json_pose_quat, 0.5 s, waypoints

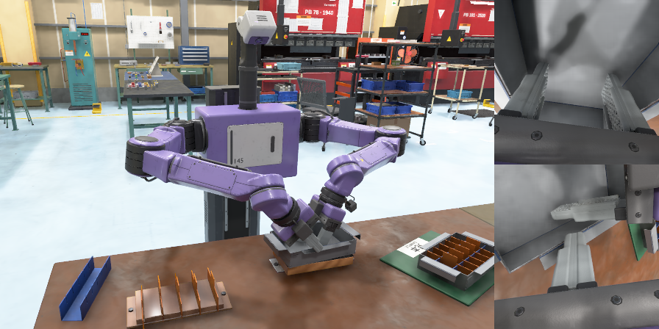R 565 -17 87, -4 65 -76, 3 76 65, 0. L 498 6 48, 1 -43 -90, 100 1 0, 62. Base. Camera 1256 -462 560, -88 34 -32, 35 94 2
{"right": {"position": [0.565, -0.017, 0.087], "rotation": [0.023, -0.009, -0.937, -0.349], "gripper": 0.000}, "left": {"position": [0.498, 0.006, 0.048], "rotation": [0.158, 0.685, 0.694, -0.154], "gripper": 0.062}, "base": [0.000, 0.000, 0.000]}

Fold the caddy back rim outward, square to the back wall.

{"right": {"position": [0.551, -0.040, 0.111], "rotation": [0.024, 0.002, -0.962, -0.271]}, "left": {"position": [0.497, 0.038, 0.104], "rotation": [0.149, 0.688, 0.696, -0.142], "gripper": 0.063}}
